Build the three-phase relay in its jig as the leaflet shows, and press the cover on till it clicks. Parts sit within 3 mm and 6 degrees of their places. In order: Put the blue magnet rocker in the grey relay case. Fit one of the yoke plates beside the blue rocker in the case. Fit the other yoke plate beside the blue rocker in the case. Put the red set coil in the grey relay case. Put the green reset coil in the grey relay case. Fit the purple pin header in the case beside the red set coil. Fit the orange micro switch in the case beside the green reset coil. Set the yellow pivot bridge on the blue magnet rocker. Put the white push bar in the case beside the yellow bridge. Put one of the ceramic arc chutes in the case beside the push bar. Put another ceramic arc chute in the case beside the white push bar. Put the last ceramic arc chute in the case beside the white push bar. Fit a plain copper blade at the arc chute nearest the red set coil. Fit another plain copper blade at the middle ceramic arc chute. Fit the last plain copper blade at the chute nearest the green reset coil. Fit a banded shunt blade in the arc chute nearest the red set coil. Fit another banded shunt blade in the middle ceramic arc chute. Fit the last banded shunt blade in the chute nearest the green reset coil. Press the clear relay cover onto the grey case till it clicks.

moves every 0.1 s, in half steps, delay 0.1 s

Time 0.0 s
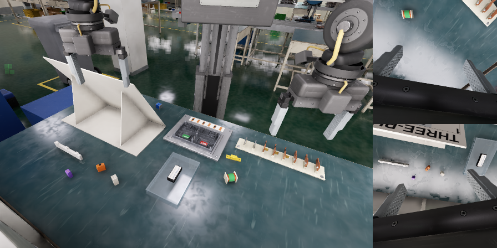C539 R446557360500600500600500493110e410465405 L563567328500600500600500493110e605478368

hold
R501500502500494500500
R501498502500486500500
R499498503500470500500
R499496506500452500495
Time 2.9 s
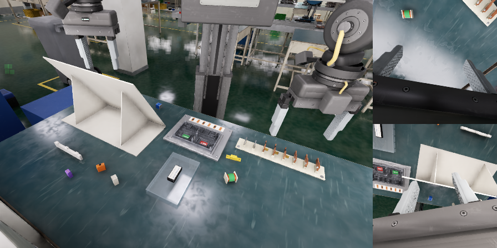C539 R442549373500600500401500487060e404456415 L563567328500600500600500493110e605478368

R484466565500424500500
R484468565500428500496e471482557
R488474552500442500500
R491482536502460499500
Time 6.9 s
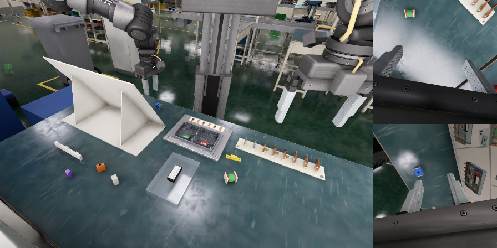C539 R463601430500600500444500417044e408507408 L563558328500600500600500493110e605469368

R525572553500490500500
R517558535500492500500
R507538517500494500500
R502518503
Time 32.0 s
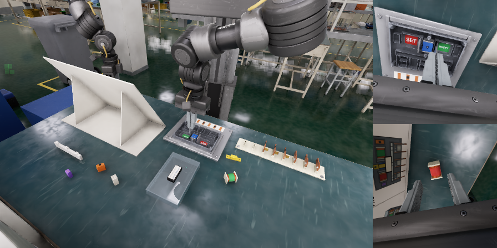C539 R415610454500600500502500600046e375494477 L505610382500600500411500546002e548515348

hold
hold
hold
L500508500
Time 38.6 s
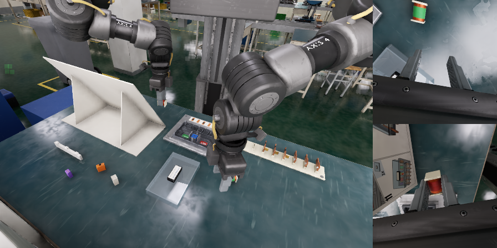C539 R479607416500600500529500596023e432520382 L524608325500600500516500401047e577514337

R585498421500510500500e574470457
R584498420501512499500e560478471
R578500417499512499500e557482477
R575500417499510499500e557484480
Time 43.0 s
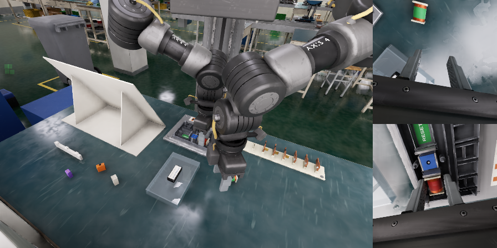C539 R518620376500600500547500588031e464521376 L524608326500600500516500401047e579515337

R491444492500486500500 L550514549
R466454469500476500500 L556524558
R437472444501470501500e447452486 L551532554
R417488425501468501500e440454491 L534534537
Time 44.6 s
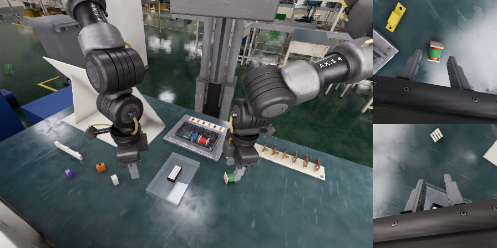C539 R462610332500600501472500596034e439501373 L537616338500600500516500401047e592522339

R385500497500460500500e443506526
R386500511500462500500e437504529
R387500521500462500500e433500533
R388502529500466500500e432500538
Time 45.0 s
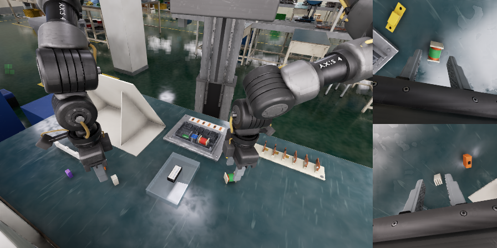C539 R439610330500600500448500585037e428502377 L537616338500600500516500401047e592522339

R391504532500468500500e438504537
R400510530500470500500e450512536
R413520525500468500500e467520529
R444528516500472500500e489526517
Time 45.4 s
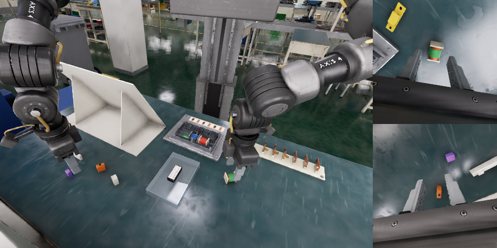C539 R416611337500600500428500569037e414504386 L537616338500600500516500401047e592522339

R472526507499480501500e502524507
R493518502499490501500
hold
R501500501
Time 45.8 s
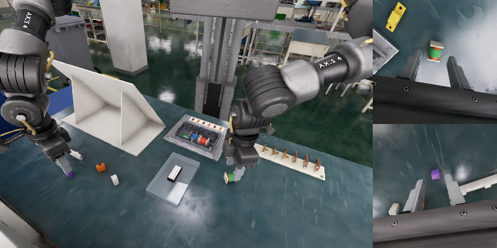C539 R410616338500600500420500560037e415507387 L537616338500600500516500401047e592522339

R500498500500500500500
hold
R500500500
R501500501 L500504500500498500500
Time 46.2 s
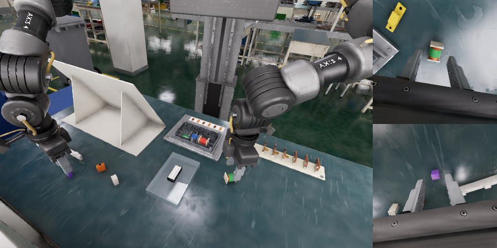C539 R410616338500600500420500560037e415507387 L537616338500600500516500401047e592522339

L499514499
L496524499
L496534499
L499534499
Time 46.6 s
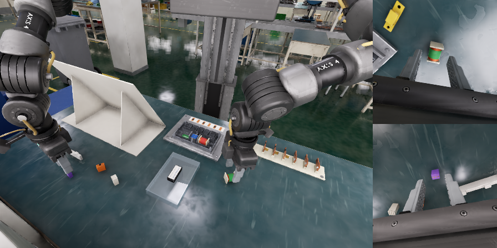C539 R410616338500600500420500560037e415507387 L537619338500600500517500401047e591524341

L500528500
L501516501
hold
L500502500
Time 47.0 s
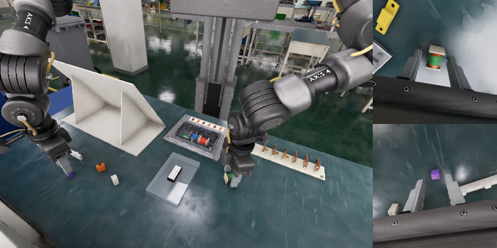C539 R410616338500600500420500560037e415507387 L537624338500600500517500401047e590526342

hold
L500500500500500500471
L500500500
hold
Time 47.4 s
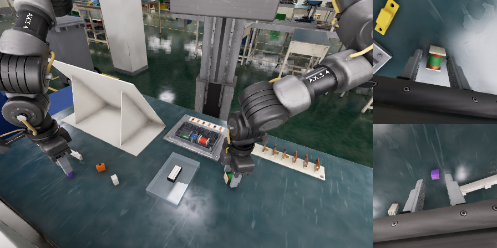C539 R410616338500600500420500560037e415507387 L537624338500600500517500401039e590526342

hold
L500500500
hold
L500500500500500500492
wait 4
L500490500
L500476500
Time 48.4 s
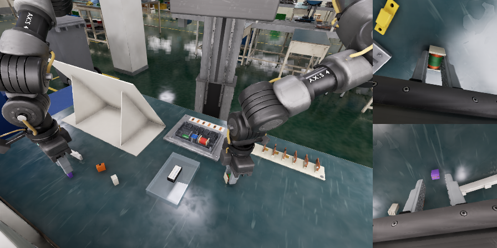C539 R410616338500600500420500560037e415507387 L537624338500600500517500401023e590526342

L500456500
L497442503500504500500e506464481
L486432517500518500500e492454476
L471432536500530500500e471444475
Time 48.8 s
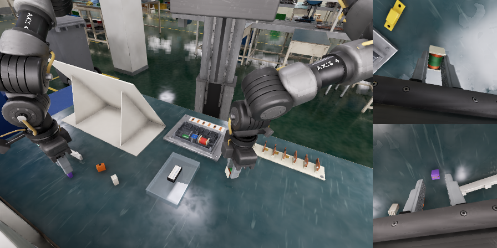C539 R410616338500600500420500560037e415507387 L536613339500600500513500401023e591520338

L452452562500532500500e443450482
L440476578500528500500e421466494
L433494588501526499500
L432498587500528500500e407498517
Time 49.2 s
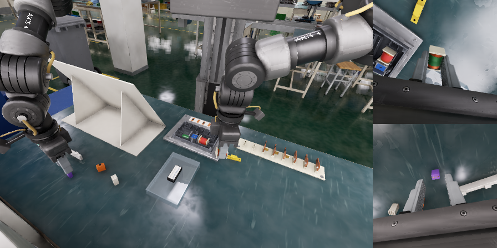C539 R410616338500600500420500560037e415507387 L527607351500600500494500400023e582513336

L433500588500528500500e403496521
L433500588500528500500e403496527
L433500588500526500500e406506536
L433502586500526500500e412510541
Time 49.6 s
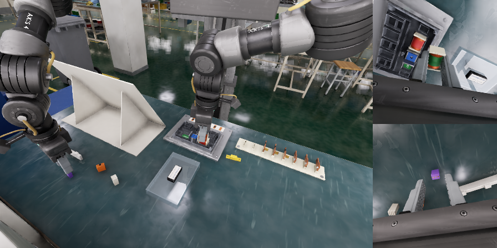C539 R410616338500600500420500560037e415507387 L512607371500600500473500404023e558513342

L439510580500526500500
L447518568500526500500
L467524543500520500500
L484522523501516501500
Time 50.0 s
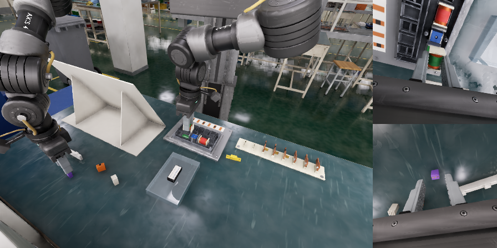C539 R410616338500600500420500560037e414507387 L501611384500600499457500410023e545517351

L496514507501510501500
hold
hold
L500500500
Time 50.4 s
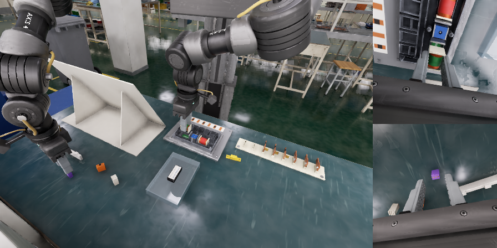C539 R410616338500600500420500560037e414507387 L500612385500600500453500412023e544518352

hold
L500504500
L500514500
L499524499
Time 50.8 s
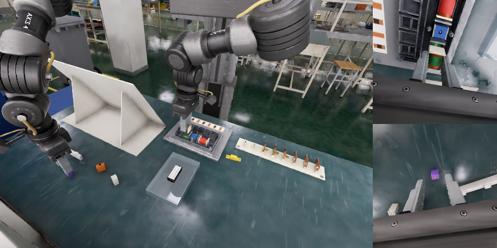C539 R410616338500600500420500560037e414507387 L500614385500600500454500411023e544519352

L500528500
L500524500
L500520500
L500514500
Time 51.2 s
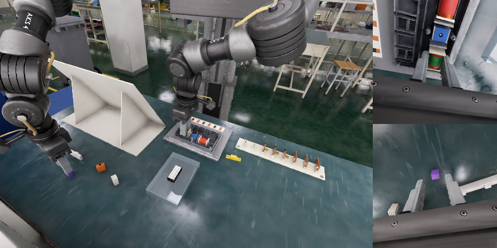C539 R410616338500600500420500560037e414507387 L500618385500600500453500411023e545521353

hold
hold
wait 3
L500506500
L500510500
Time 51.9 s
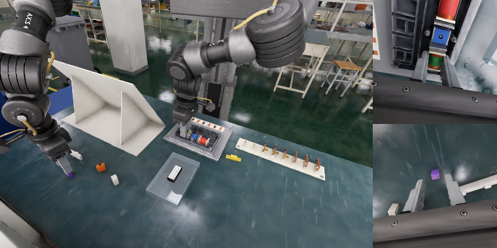C539 R410616338500600500420500560037e414507387 L500620385500600500454500411023e545523354

hold
L500502500500500500510
L500500500500500500508
hold
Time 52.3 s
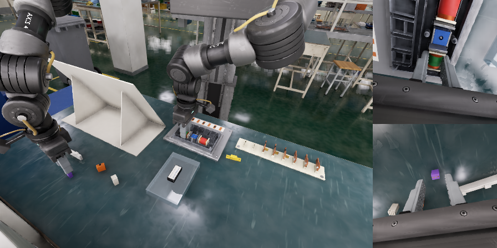C539 R410616338500600500420500560037e414507387 L500621385500600500454500411023e545523354

hold
hold
R500508500 L500490500
R499516501 L500476500
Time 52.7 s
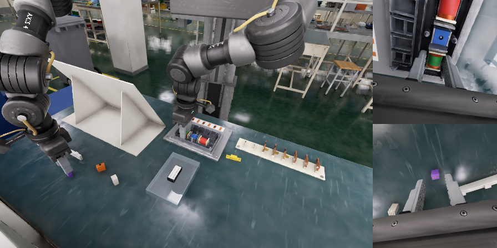C539 R410616338500600500420500560037e414507387 L500621385500600500453500411031e545523354

R499526501 L501456499500498500500
R500528500 L510446495e499462480
R500528500 L539452482500496500500
R500518500500500500463 L574470465499494499500
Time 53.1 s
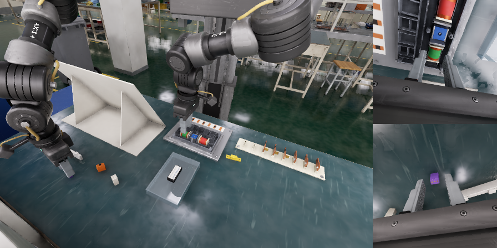C539 R410621338500600500420500560037e417511387 L501612384500600500454500411031e545519352

R501510501 L596486453500492500500
L600492452500494500500
R500500500 L602496450500494500500
L599498453501494499500
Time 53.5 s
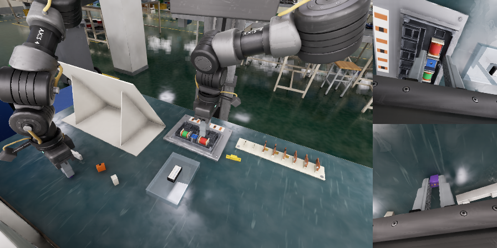C539 R410623338500600500420500560015e419514386 L520609375499600499459499409031e561515342

L600498452501494499500e608480467
L600496452500494500500
L599496450500494500500
L600496452500494500500
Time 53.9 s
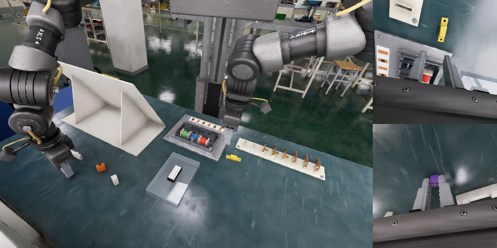C539 R409623338500600500420500560015e419514386 L542608364500600500463500407031e588511335

L602496450500494500500
L599496453500494500500
R500500500 L593498456501492499500e602474508
L581498461e587474510
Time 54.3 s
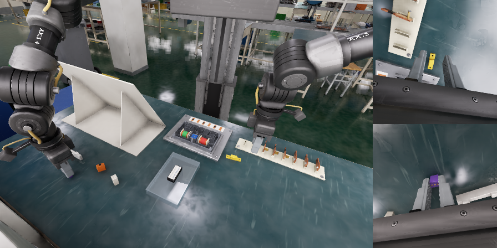C539 R410623338500600500420500560015e419514386 L562608355500600500467500406031e611507335

L558498470500496500500e561482511
L539498482
L517498491
hold
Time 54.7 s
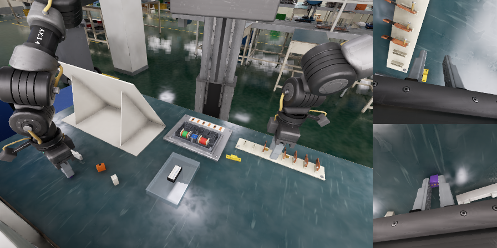C539 R410623338500600500420500560015e419514386 L570608350500600500469500405031e620504337

hold
hold
hold
R500488500
R500474500
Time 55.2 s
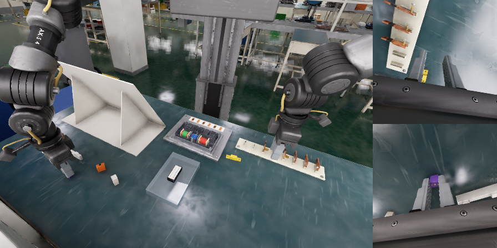C539 R410623338500600500420500560015e419513386 L570608350500600500469500405031e620504337

R500452500500504500500
R506438503500508500500
R530428498500522500500
R561436494501536499500
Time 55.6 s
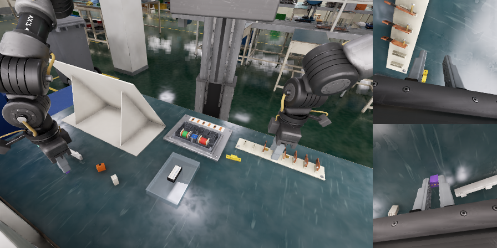C539 R410615338500600500422500562015e414506387 L570608350500600500469500405031e620504337

R592458490501538499500
R607482491501534499500
R617496492501532501500
R619500493500536500500
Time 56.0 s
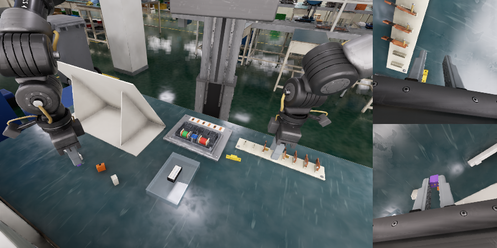C539 R425606337500600500439500579015e413502386 L570608350500600500469500405031e620504337

R616500499500538500500e546514474
R615500509500538500500e546514477
R615500518500536500500e545518482
R615500526500536500500e543524486
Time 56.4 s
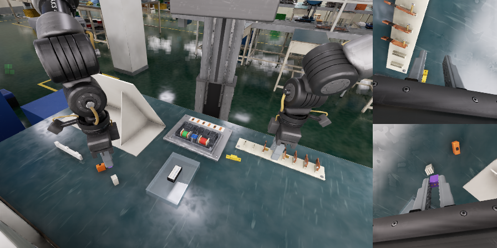C539 R451606337499600500463500593015e424505380 L570607350500600500469500405031e620504337

R613502535501536499500e542524487
R610500540501534499500e542522487
R606500548501532499500
R606500550500532500500
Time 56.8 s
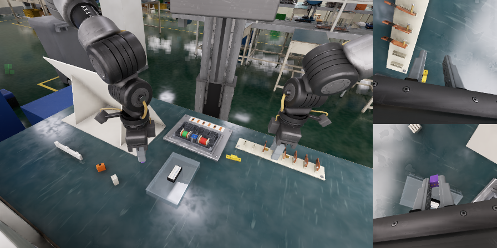C539 R474606344500600500486500599015e433510378 L570608350500600500469500405031e620504337

R602500555500532500500e556510484
R602500558500532500500e562504481
R601498559500534500500e569496479
R601500559501534499500e577496479
